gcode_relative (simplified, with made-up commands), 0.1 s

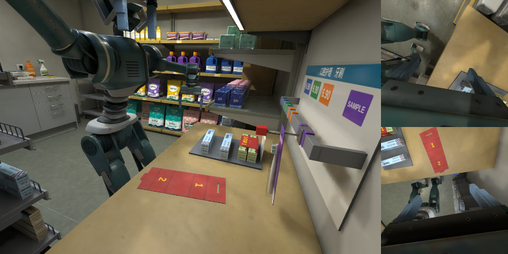R 344 -337 443, 0 0 -100, 0 -100 0, 110. L 322 194 137, 0 -1 -100, 99 17 0, 110. Base. Camera 596 -742 372, -26 90 -34, 96 29 4

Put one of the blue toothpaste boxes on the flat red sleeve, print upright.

M100 (base) 0.5 -6.2 0.1
